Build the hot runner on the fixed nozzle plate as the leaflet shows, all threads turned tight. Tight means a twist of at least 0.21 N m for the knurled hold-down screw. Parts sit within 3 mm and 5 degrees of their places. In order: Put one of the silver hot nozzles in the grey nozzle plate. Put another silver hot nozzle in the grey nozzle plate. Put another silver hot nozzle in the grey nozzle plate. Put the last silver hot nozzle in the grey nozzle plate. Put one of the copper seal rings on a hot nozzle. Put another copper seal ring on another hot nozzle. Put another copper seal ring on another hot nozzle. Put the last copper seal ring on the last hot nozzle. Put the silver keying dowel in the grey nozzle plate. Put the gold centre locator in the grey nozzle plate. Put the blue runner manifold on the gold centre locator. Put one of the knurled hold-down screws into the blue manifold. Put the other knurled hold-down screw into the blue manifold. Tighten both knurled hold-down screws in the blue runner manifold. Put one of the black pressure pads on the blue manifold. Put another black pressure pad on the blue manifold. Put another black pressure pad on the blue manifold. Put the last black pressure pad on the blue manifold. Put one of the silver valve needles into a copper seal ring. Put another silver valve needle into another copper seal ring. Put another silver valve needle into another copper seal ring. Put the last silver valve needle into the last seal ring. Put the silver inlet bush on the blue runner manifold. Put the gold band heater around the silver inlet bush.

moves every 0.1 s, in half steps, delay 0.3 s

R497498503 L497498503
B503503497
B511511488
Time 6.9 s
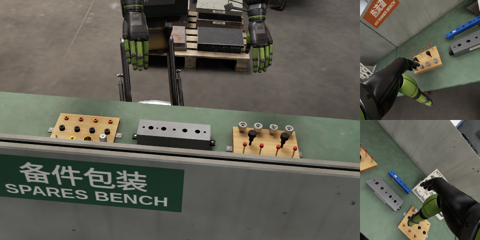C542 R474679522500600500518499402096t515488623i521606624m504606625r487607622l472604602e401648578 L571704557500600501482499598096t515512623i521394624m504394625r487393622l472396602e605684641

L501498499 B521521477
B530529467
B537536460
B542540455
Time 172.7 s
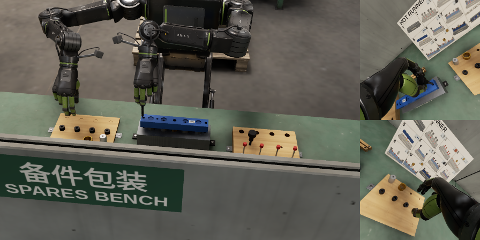C542 R414733519500600499491499400051t515514624i524579625m506580625r490540566l479539559e381702610 L474717514502600503508497600020t516473624i524438625m507438625r490457556l479459552e552678545

hold
hold
hold
hold
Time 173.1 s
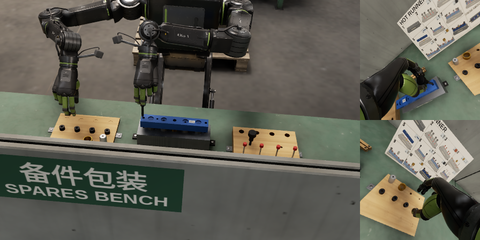C542 R414733519500600499492499400051t515514624i524579625m506580625r490540566l479539559e381702610 L474717514502600503508497600020t516473624i524438625m506438626r490457557l479460553e552678545

hold
L504496502
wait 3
L503504503499500499500
L504508504499500496500
L504508504
hold
L504500502
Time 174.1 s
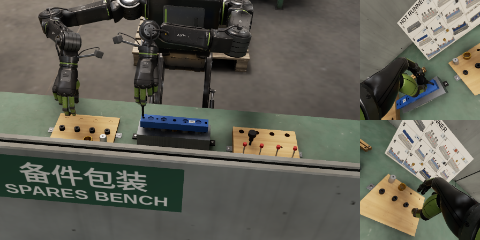C542 R414733519500600499492499400051t515514624i524579625m506580625r490540566l479539559e381702610 L475717514502600503508497600020t516473624i524438625m506438626r490457557l479460553e552679545

L501500501
L501502501
L503502503
L503500503
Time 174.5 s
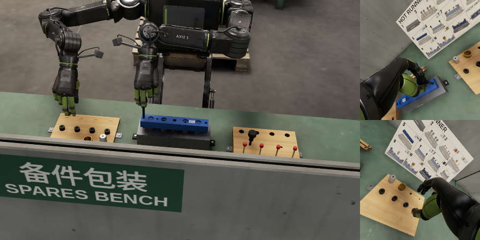C542 R414733519500600499492499400051t515514624i524579625m506580625r490540566l479539559e381702610 L475719514504600503508497600020t516473624i524438625m506438626r490457557l479460553e552679545

hold
hold
L501506501
L503516503
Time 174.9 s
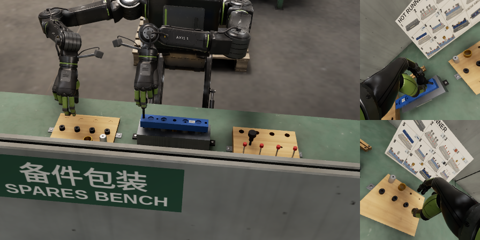C542 R414733519500600499492499400051t515514624i524579625m506580625r490540566l479539559e381702610 L475720514504600503508497600020t516473624i524438625m506437626r490457557l479460553e552680545

L503526503
L503532500e501512499
L503532500
L504526502
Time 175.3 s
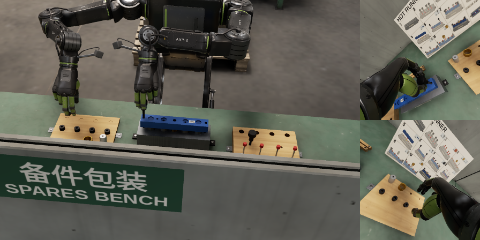C542 R414733519500600499492499400051t515514624i524579625m506580625r490540566l479539559e381702610 L475722514504600503508497600020t516473624i524438625m506437626r490457557l479460553e552681545

L503518503
L503508503
L503502503
hold
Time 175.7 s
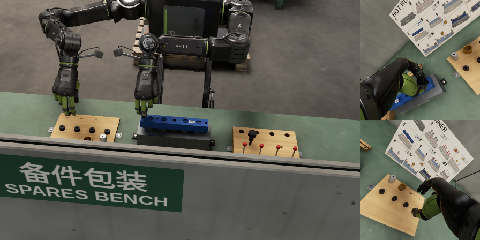C542 R414733519500600499492499400051t515514624i524579625m506580625r490540566l479539559e381702610 L475729514504600503508497600020t516473624i524438625m506437626r490457557l479460553e553684544

hold
Lt501491498i499504499m500504499l500501501
Lt500501500i500501500m500501500l500500501
Lt500502500i500498500m500498500l500499500
Lt500504500i500496500m500496500l500499500
Lt499509500i500488500m500487500r500501502l500500501
Lt499513500i500483500m500485500r500500504l501502503
L501498501t499508500i500488500m500489499r500502506
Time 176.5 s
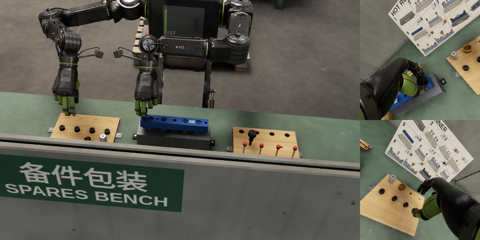C542 R414733519500600499492499400051t515514624i524579625m506580625r490540566l479539559e381702609 L475730514503600503508497600024t516475624i524437625m506436626r490457556l479460553e553685544

Lt500503500r500501503l501501503
Lt500499500i499500500r500500502
Lr500500502
Ll500500501
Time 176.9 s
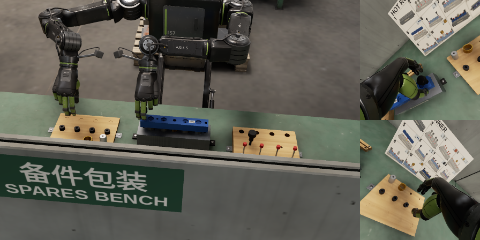C542 R414733519500600499492499400051t515514624i524579625m506580625r490540566l479539559e381702609 L475730514504600503508497600050t515486624i524421625m506422625r490458561l479462556e553685544

Ll500500501
Lr500500502
Ll500499501
L501490501
L501480501r500501501l500499501
L511466501
L526452499
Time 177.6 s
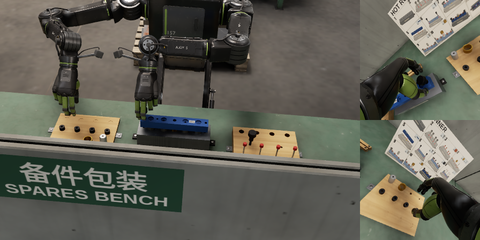C542 R414733519500600499492499400051t515514624i524579625m506580625r490540566l479539559e381702610 L475730514504600503508497600049t515485624i523422625m506421625r490459565l479461559e553685544

L551456495499500501500
L581476492
L600494489e594500497
L606498487501500501500e599504503
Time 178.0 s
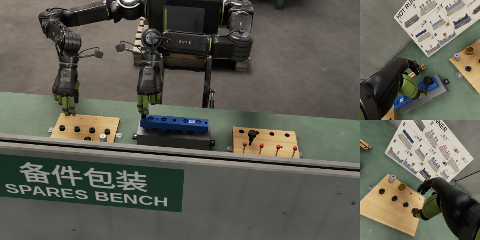C542 R414733519500600499492499400051t515514624i524579625m506580625r490540566l479539559e381702610 L478722513503600502508497600049t515485624i523422625m506421625r490460566l479461559e555682544

L604498488e600506510
L603500489499500501500e598506517
L604498488
L605498490
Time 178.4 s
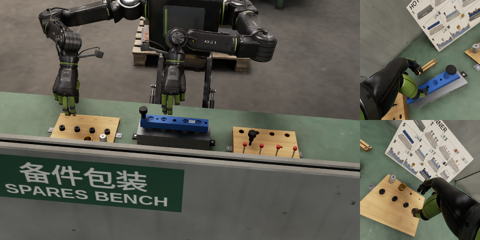C542 R414733519500600499492499400051t515514624i524579625m506580625r490540566l479539559e381702610 L500721511502600502508498600049t515485624i523422625m506421625r490460566l479461559e574681544

L605498490
L604498488
L604498488499500501500
L604498488e578506552
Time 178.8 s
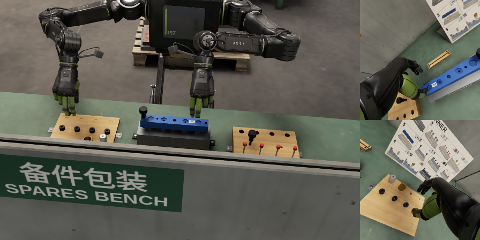C542 R414733519500600499492499400051t515514624i524579625m506580625r490540566l479539559e381702610 L522721508502600501508499600049t515485624i523422625m506421625r490460566l479461559e595683549

L604498488
L604498488
L601504488499500501500
L597508489
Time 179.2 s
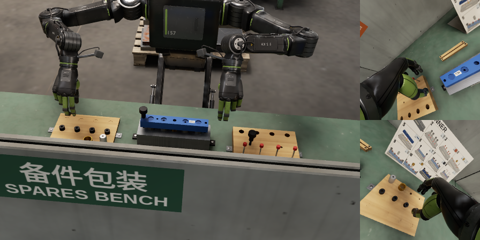C542 R414733519500600499492499400051t515514624i524579625m506580625r490540566l479539559e381702610 L545721505501600500508500600049t515485624i523422625m506421625r490460566l479461559e614686559

L576522492
L544542496
L520554498500500500500
L506552500
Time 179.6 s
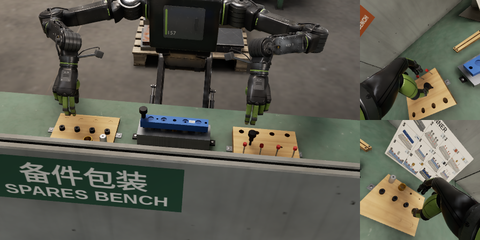C542 R414733519500600499492499400051t515514624i524579625m506580625r490540566l479539559e381702610 L566723502500600500508500600049t515485624i523422625m506421625r490460566l479461559e627689572

L500542503e504508504
L500526503
L501512501
hold
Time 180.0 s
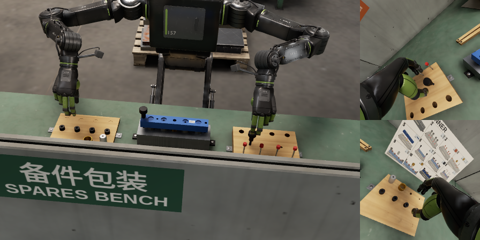C542 R414733519500600499491499400051t515514624i524579625m506580625r490540566l479539559e381702610 L570734501500600500508500600049t515485624i523422625m506421625r490460566l479461559e630693576

hold
L500498503
hold
L500504503t500495500i500505500m500504500
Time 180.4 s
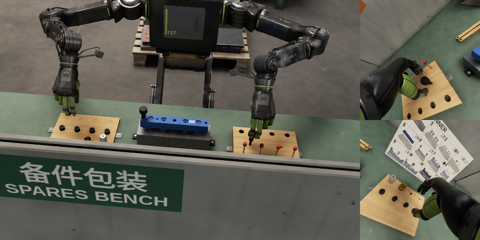C542 R414733519500600499492499400051t515514624i524579625m506580625r490540566l479539559e381702610 L570737502500600500508500600049t515485624i523422625m506421625r490460566l479461559e630694576

L500514500
L500520500t500495500i500505500m500505500
L501522501t500495500i500505500m500504500
L501516501i500505500m500504500
Lt500496500i500505500m500504500
L500500503t500496500i500505500m500504500
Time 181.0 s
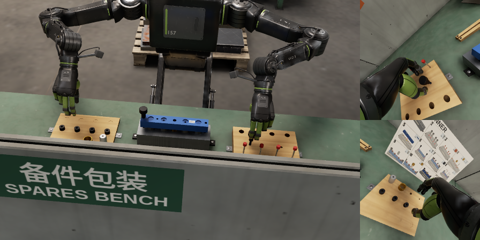C542 R414733519500600499492499400051t515514624i524579625m506580625r490540566l479539559e381702610 L570739501500600500508500600041t515481625i523426625m506425625r490460566l479461559e630695576

Lt500495500i500505500m500504500
Lt500495500i500505500m500504500
Lt500495500i500505500m500504500
Lt499500500i500501500m500504501
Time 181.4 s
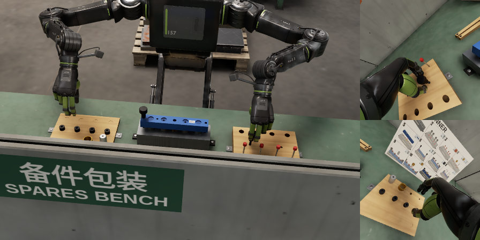C542 R414733519500600499492499400051t515514624i524579625m506580625r490540566l479539559e381702610 L570742501500600500508500600031t515477625i523431625m506430625r490460566l479461559e630696576

Lm500504500
L501500501t500497499i500503499m501500500
Lt501489497i500506498m500502498r500500499l500500499
Lt501484496i499508498m500504498r500500497l501500497
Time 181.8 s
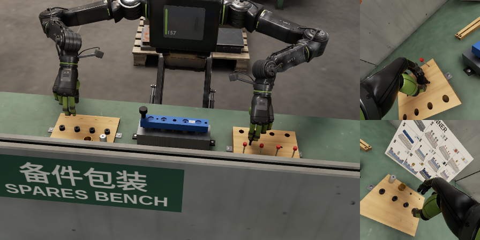C542 R414733519500600499492499400051t515514624i524579625m506580625r490540566l479539559e381702610 L570742501500600500508500600024t515473625i524435626m506434625r490460566l479461559e630696576

hold
Lm500505498r500500497
Lt502487497i499508498m500506498r500500497l501500498
Lt502486497i499509498l500500498
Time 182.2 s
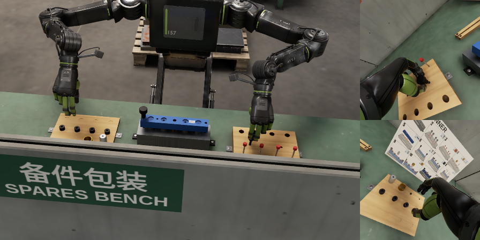C542 R414733519500600499492499400051t515514624i524579625m506580625r490540566l479539559e381702610 L570742501500600500508500600022t515472624i524436625m506435625r490460565l479461558e630696576

L499498501r500500497l500500498
Lt502485496r499500497l500500498
Ll500499498
Li498509497m499507497r500499498l500499498
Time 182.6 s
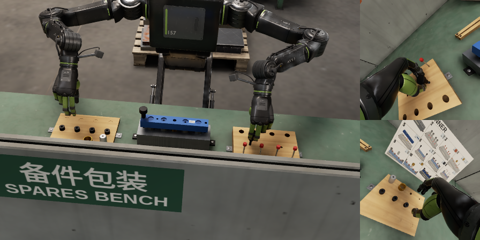C542 R414733519500600499492499400051t515514624i524579625m506580625r490540566l479539559e381702610 L570742501500600500508500600021t515472624i524436626m506435625r491460561l479461555e630696576

Lt503484495r500499498l500499498
R501496501t500505500i500495500m500495500 L501496501
R501486501 L501486501r500499499l500499499
R501470501i500495500m500495500 L501472501t503483495i499510497l500499499
R511452501t500503500i500499500m500499500 L500450503r500499499
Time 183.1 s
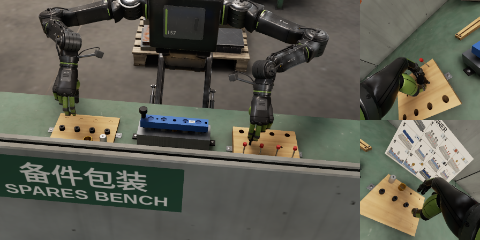C542 R414733519500600499492499400051t515514624i524579625m506580625r490540566l479539559e381702610 L570742501500600500508500600021t515472625i524437626m506435625r490459558l479460552e630696576

R521444500t501512498i499494499m500494498r500500498l500500498e506484476 L500430503r499499499
R524456500500490500500t500503500i500498500m500498500r500500499l501500500 L501422501i498511497r499499499
R524476500500478500500t501511498i499493499m500493499r500500498l500500498 L500424500
R524490500500470500500t500495501i500502501m500502501r500500501l500500501 L491428502
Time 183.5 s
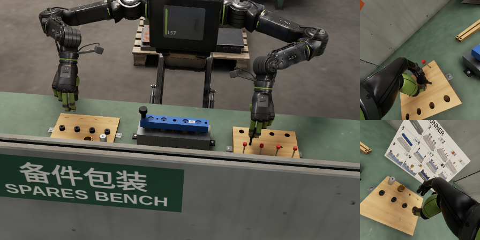C542 R414728519500600499491499400041t515519624i524574625m506575625r490540566l479539559e381701608 L570739501500600500508500600021t515471624i524436626m505436625r490458557l478459551e630694576

R524494500500466500500 L486432505500498500500e488472487
R528496499500464500500 L484452506500488500500e485476484
R537496499500462500500r500500501 L483472505500476500500e481482479
R541496498500462500500 L480484504500468500500
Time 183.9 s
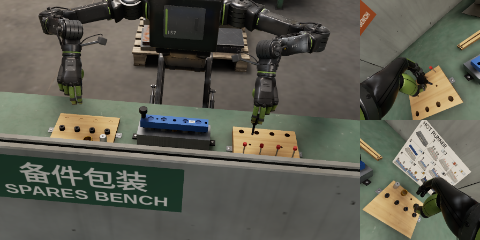C542 R420721518500600499506499400027t516528623i523569625m506570624r490540564l478539558e382699605 L569721501500600500508500600020t515471624i525436626m505436625r490457556l478458551e629689574

R541498498500464500500 L480490507500466500500
R541498498499464499500 L477494507500464500500
R541498498499464499500 L475494508500464500500
R541498498500464500500 L473496508500464500500
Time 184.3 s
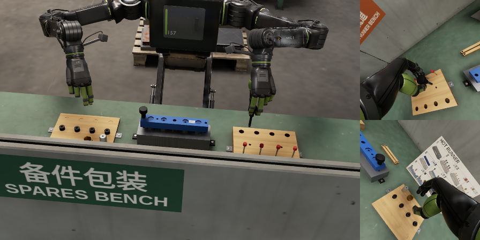C542 R427721518500600500530500405037t515521624i523573626m506573625r490540566l478539559e384700601 L566714502500600500496500600020t515471624i525436626m505436625r490457556l478458551e625685570

R541498498499462501500 L471498507501464499500
R541498498500462500500 L471498507501464499500
R543498497500464500500 L471498510500462500500e452476470
R544496498500464500500 L471498510500464500500e456464477
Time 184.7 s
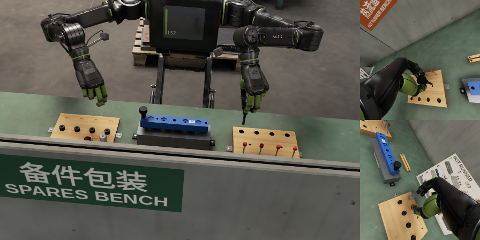C542 R437720517500600499558499419037t515521624i523573626m506573625r490540566l478539559e387702595 L560713503500600500466500594020t515471624i525437626m505436625r490457556l478458551e617682563

R543496500500464500500 L473494508500464500500e452462479
R541498498500464500500 L473496508500464500500e447462480
R541498498500464500500 L471498510500464500500e450458486
R543498500500464500500 L471496510500464500500e446460487
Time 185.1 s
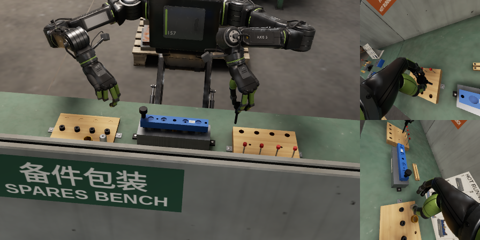C542 R446720516500600499579500438037t515521624i523573626m506573625r490540566l478539559e391703588 L553713505500600500441500581020t515471624i525436626m505436625r490457556l478458551e607678556

R544498498500464500500 L473496508500462500500e443466487
R543498497500464500500 L473496508500464500500i497512496e444472488
R541498498500462500500 L473496508500464500500e444474491
R543496500500462500500 L471498507500464500500e442470495
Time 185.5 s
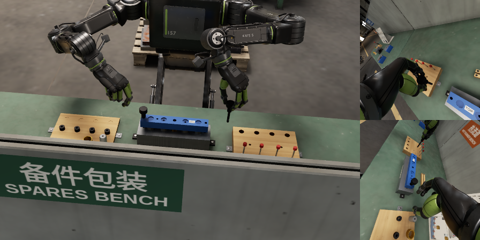C542 R455720515500600499593500462037t515521624i523573626m506573625r490540566l478539559e397704580 L547713506501600500421500561020t515471624i525436626m505436625r490457556l478458551e596669553

R543496500499464501500 L471498507500464500500e442470498
R541498498499464501500 L473496508500464500500e443474499
R541500498500464500500 L473496508500464500500e445480501
R538502498500470500500 L473496508501464501500e442480503
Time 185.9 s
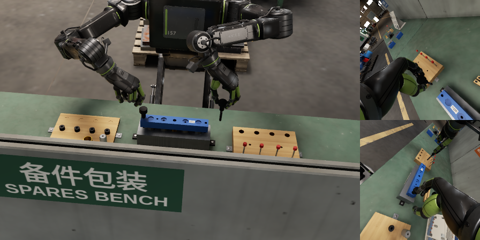C542 R463721514500600500599500487037t515521624i523573626m506573625r490540566l478539559e406703572 L541713507501600501408500540020t515471624i524436626m505436624r490457556l478458551e584662551

R531506499500476500500 L473498508501464501500e442478506
R517512501500486500500 L477500507499468501500e449484505
R505514503 L481506506499476501500e460492503
L491512505500486500500e476502500
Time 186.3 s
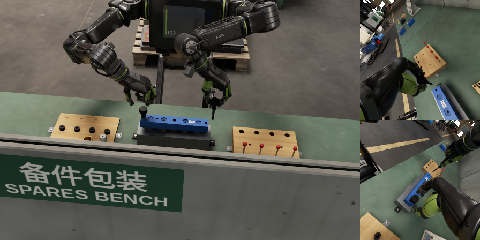C542 R473721514500600499599500516037t515521624i523573626m506573625r490540566l478539559e415702565 L534713509501600501400501510020t515471624i524436626m505436624r490457556l478458551e572657551

L498512504
R501498501 L503508503
hold
hold
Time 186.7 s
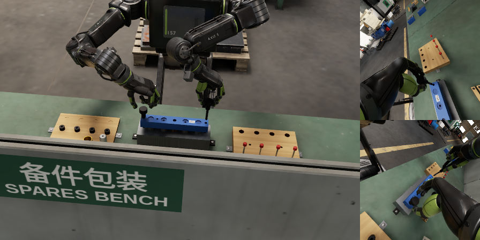C542 R475724514500600499597500522037t515521624i523573626m506573625r490540566l478539559e417703564 L530715510500600501400501491020t515471624i524436626m505436624r490457556l478458551e563655552

hold
Lm501506498l501501502
Li499509497
hold
Ll501501501
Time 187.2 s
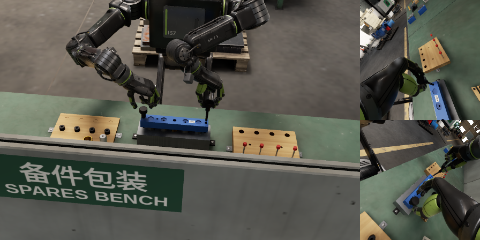C542 R475724513500600499597500522037t515521624i523573626m506573625r490540566l478539559e417703564 L530717510500600501400501491020t515471624i524436626m505436624r490457556l478458551e563655552

hold
Ll501501501
hold
hold
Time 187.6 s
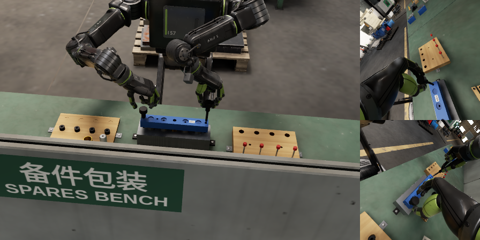C542 R475724513500600499598500522037t515521624i523573626m506573625r490540566l478539559e417703564 L530717510500600501400501491020t516471624i524436626m506436625r490457556l479460553e563655552

hold
R503508503 L501504504
R503518503 L500508506497500500500
R501522501 L500508506
R501520501 L501504504
R503512503 L501502501
L501500501
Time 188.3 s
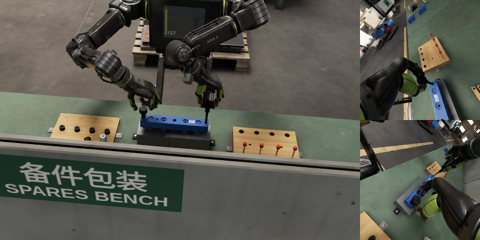C542 R475726513500600499598500522037t515521624i523573626m506573625r490540566l478539559e417704564 L529718510500600500400500491020t516471624i524436626m506436625r490457556l479460553e564656552

L503502503
L501502504
hold
L501498501
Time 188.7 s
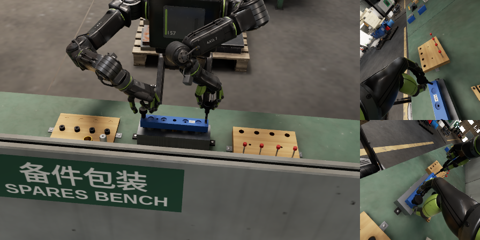C542 R475729513500600499598500522037t515521624i523573626m506573625r490540566l478539559e417706565 L529719510501600500400501491020t516471624i524436626m506436625r490457556l479460553e564656552

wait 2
L501506501
L503516503
L503526503
L501532501
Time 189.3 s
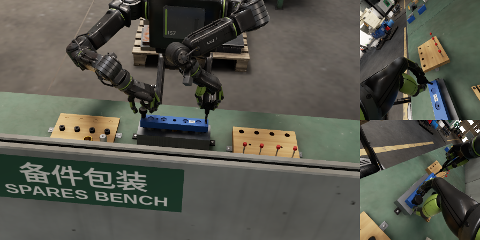C542 R475729513500600499598500522037t515521624i523573626m506573625r490540566l478539559e416706565 L529720510501600500400501491020t516471624i524436626m506436625r490457556l479460553e564656551

L501532501
L501528504
L501518504
L503508503
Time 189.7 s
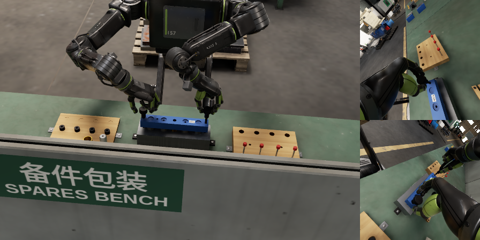C542 R475729513500600499598500522037t515521624i523573626m506573625r490540566l478539559e417706565 L530725510501600500400501491020t516471624i524436626m506436625r490457556l479460553e564659550

L501502501
hold
hold
hold
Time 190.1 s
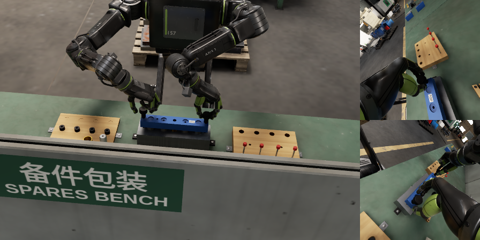C542 R475729513500600499598500522037t515521624i523573626m506573625r490540566l478539559e417706565 L529730510501600500400501491020t516471624i524436626m506436625r490457556l479460553e564662549

Rt500510500i500494500m500489500 L501496501501502501500t499494499i499504499m500502500r500502510l500500506
R503498503500502500500 L500494500503504500500t500488497i498507498m500504499r500502507l500500504
R503498503500508500500t500505500i500494500m500495500 L499494501503506500500t501482495i498510497m499507497r500500503l500499501
R500498503500514500500t500499500i500493500m500497500 L500494503500514500500t501482495r500500497l501499498
R500498503500530500500t501513497i500493498m500494498r500500499l501500499 L500494503499532501500t501484495r500500497l501499498
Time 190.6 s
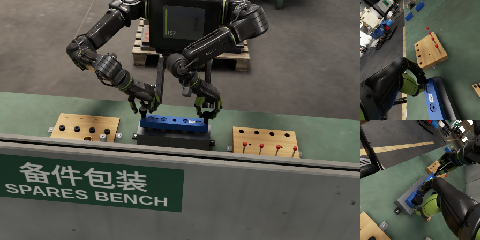C542 R475729513500600499598500522030t515525624i523570626m506568625r490540566l478539559e417706565 L529730510500600501400500492021t516472625i524436626m506435625r490459560l478461556e564662549

R501498504500552500500t502526491i499488496m499487495r500500497l501500497 L500494503499550501500r500499497l501499498e522478510
R501498504500576500500t503528490e451506538 L500494503500574500500
R501498504500594500500t503523493r500500497 L500494503500594500500r500499497l500500498
R501498504499600499500t503523493i498490497r500500497l501500498 L500494503499602501500
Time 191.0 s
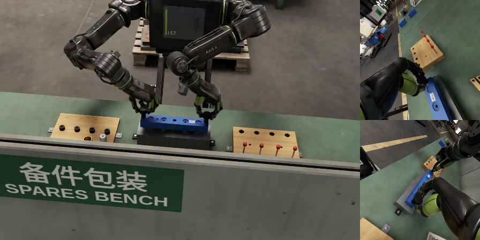C542 R475729513500600500600500509023t515527624i524565626m506564625r490540566l478539559e414707567 L529730510500600501400500505020t515471624i524436626m505436625r490459560l479460555e565661549

R503498503499600499500t504524492i498488496m500488495l501500498 L503494503500600503500r500499498l500500498e579488520
R503498503500598500500t504523492i498489496r500500497l500500498 L503494503501598501500
R503498503500598500500t503520493i499490497m501489496r500500497l500500498 L501496501500598500500
R504498504500602500500t503519494i499491497m501490496l500500498 L501494501499600501500e590518527
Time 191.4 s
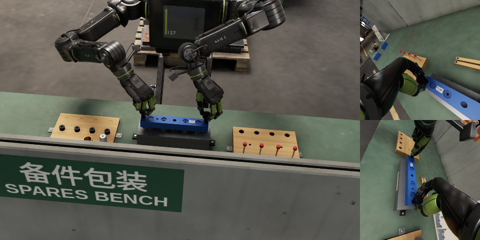C542 R475729514500600499579500439019t514530624i524564625m505563625r490540562l479540556e404707575 L529730510500600501430499572020t515471624i524436626m505435625r490458557l478459553e577656553

R503498503499604501500t503518494r500501497l500501498 L503494503500602503500
R504498502499598501500t503517495l500501498 L503494503499596501500t502483495r500500499l500499499e579530529
R505498503501590501500m499490496e560476453 L501496501499588501500
R503498503501582501500i498492498r500501499l500501499e554448458 L501496501501582501500
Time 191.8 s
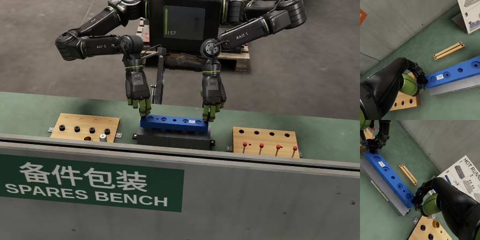C542 R475729514501600499516499401020t514530624i524564625m507564625r490540559l479540553e405706573 L529730510501600501498499600020t515471624i524436626m505435625r490457556l478459552e596657558

R503498503501576501500e550434463 L501494501501576501500
R503498503500574500500e552440468 L501494501499572501500
R503498503500574500500t504518494r499501499e556436472 L500496500499574501500e521576487
R501498501501578501500e560420477 L500496500500576500500e509598476
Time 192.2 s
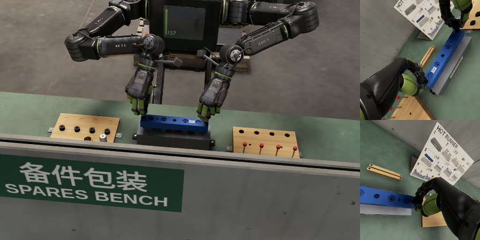C542 R475729514501600499458499409020t514529624i524564625m506564625r490541557l478541552e416700564 L530730510501600502554498584020t515471624i524436626m505436625r490457556l478458551e610663563

R501498501501582501500e565418483 L501496501501580501500e486594469
R501498501501588501500e572426487 L501498501500588500500
R500496500501594499500i498490497m500489496r500501500e579436489 L500498503500594500500
R500496500500584500500e567456494 L499498501501584499500t501485496m501507498
